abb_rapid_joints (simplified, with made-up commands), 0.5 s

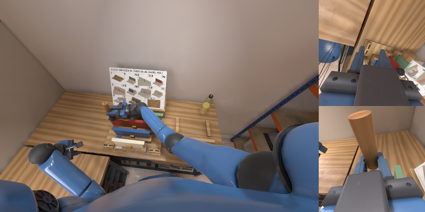R joints -29 30 54 81 -52 -89, 574 253 238, 15 97 -19, 99 -15 1, 30. L joints 44 -6 128 14 -107 52, 363 419 206, 35 0 -94, 94 1 35, 36. Torso joints 790. Base. Camera 101 -11 895, 58 -9 -81, -15 -99 0
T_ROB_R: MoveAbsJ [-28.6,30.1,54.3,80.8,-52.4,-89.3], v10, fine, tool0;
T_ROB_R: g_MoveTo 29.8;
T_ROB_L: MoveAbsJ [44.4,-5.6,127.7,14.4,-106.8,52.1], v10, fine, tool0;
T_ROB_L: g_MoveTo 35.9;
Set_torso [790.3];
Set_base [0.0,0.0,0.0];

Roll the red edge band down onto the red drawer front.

T_ROB_R: MoveAbsJ [-22.8,21.1,68.1,76.8,-59.1,-84.0], v150, fine, tool0;
T_ROB_R: g_MoveTo 0.0;
T_ROB_L: MoveAbsJ [44.3,-5.4,127.6,14.4,-106.8,52.3], v10, fine, tool0;
Set_base [0.0,-0.1,0.0];
